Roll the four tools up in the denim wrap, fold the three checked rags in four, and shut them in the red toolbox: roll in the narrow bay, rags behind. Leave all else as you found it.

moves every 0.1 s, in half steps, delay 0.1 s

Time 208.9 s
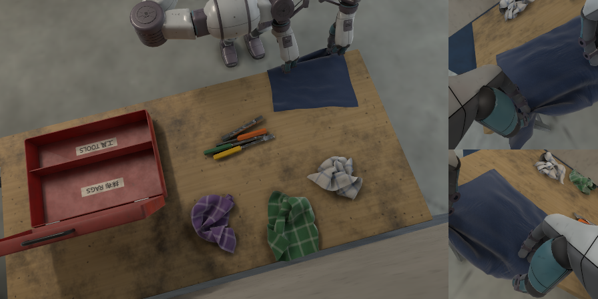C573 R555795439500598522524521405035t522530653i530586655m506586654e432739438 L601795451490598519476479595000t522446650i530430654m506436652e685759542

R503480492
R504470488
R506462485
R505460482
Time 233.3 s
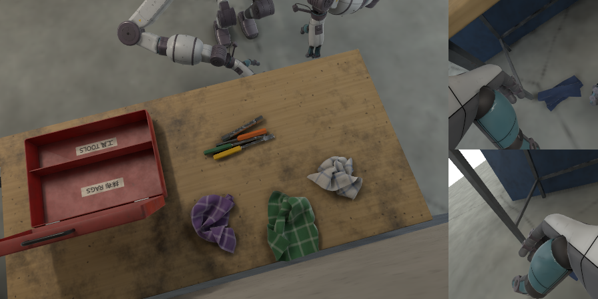C573 R539896489574550546539525411040t521528653i530588655m506588654e376850513 L588839486490594533472466590090t521497653i530387655m506387655e668833550

R536456508587532463500e509512497
R532456496591534463500e508514498
R527456482594534463500e511514498
R522462472597536465500e512514496
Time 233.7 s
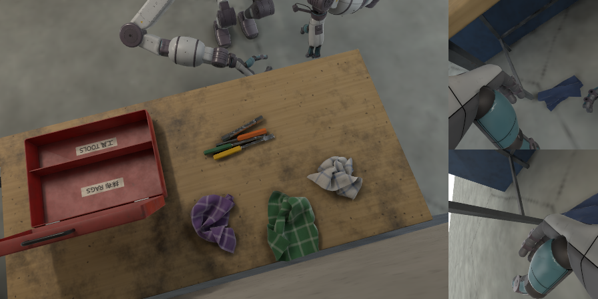C573 R547885489591499542532567433040t521528653i530588655m506588654e378852513 L588840486490594533472466590090t521497653i530387655m506387655e668833550

R516468460600536464500e511514498
R511476452603536464500e511516498
R504488445605536463500e511516498
R498498440605536463500e510514500
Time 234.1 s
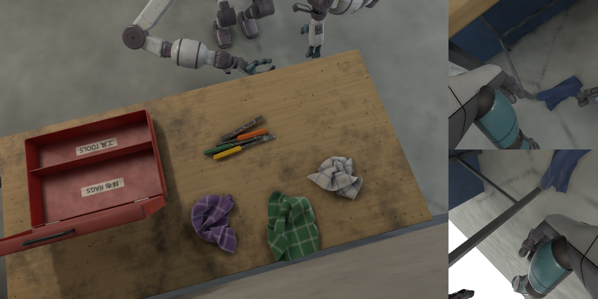C573 R550877479591458502541589483040t521528653i530588655m506588654e380855512 L588840486490594533472466590090t521497653i530387655m506387655e668833550

R491512436605536463500e509516501
R488524436605536463500e513516499
R484538438608538463500e512514496
R480550440608538463500e511514498
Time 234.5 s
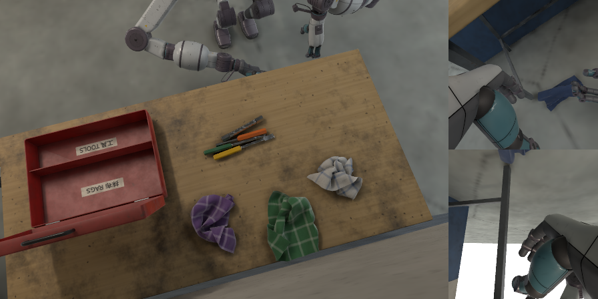C573 R547881462569461440568563537040t521528653i530588655m506588654e384860512 L588840486490594533472466590090t521497653i530387655m506387655e668833550

R478558448603538464500e511512498
R477564455598538463500e512512496
R478570465595538464500e512512496
R478574472593540464500e512512496
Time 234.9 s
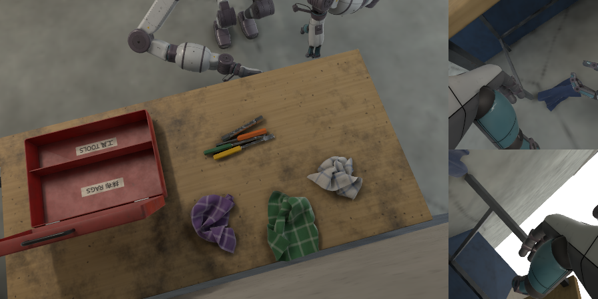C573 R542894452547496412587518545040t521528653i530588655m506588654e385862511 L588840486490594533472466590090t521497653i530387655m506387655e668833550

R476576481587540465500e511512498
R478576490583540468500e511512498
R478576497579542467500e511510498
R479572502574542471500e511510498
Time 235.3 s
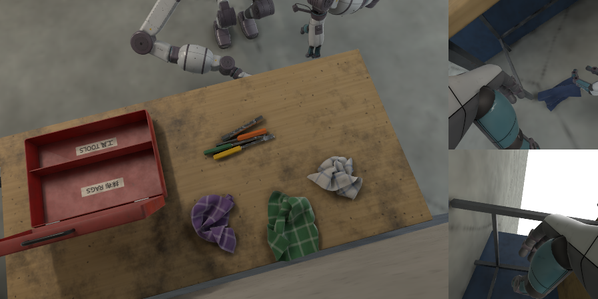C573 R537911448526544414595475517040t521528653i530588655m506588654e388864511 L588840486490594533472466590090t521497653i530387655m506387655e668833550

R480568508568540472500e507510500
R482566512563538476500e508510498
R483560515556538478500e509508497
R484554516552538480500e509508497
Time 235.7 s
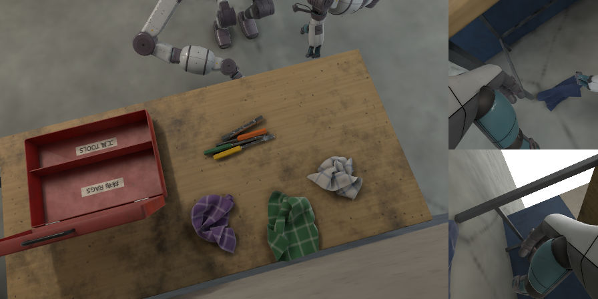C573 R533927451517576438588460474040t521528653i530588655m506588654e390867511 L588840486490594533472466590090t521497653i530387655m506387655e668833550

R486548517547534481500e510508500
R487544518542532485500e506506499
R487538518537528489500e506506499
R491532516531526490500e506506499
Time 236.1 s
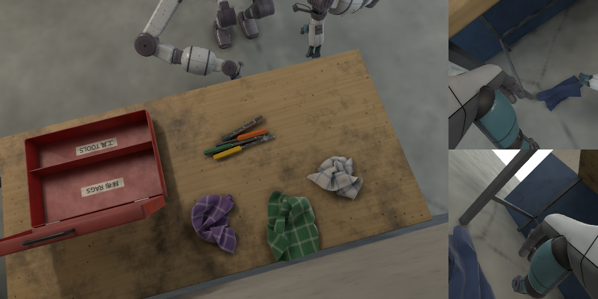C573 R530938456515591462573464441040t521528653i530588655m506588654e391868511 L588840486490594533472466590090t521497653i530387655m506387655e668833550

R493526514525522493500e506504499
R494520513519518494500e504504501
R494516508515512496500e503502499
R498512506511508498500e501502498
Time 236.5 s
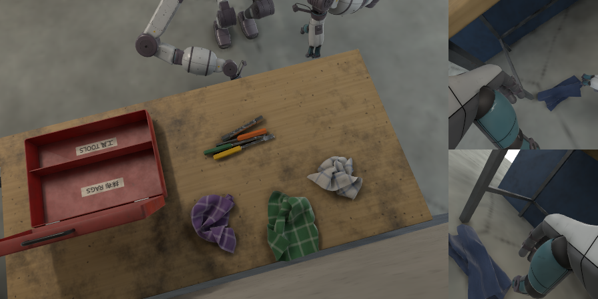C573 R528943459516596476561472426040t521528653i530588655m506588654e392869511 L588840486490594533472466590090t521497653i530387655m506387655e668833550

R498506503506504499500e501500498
hold
hold
hold
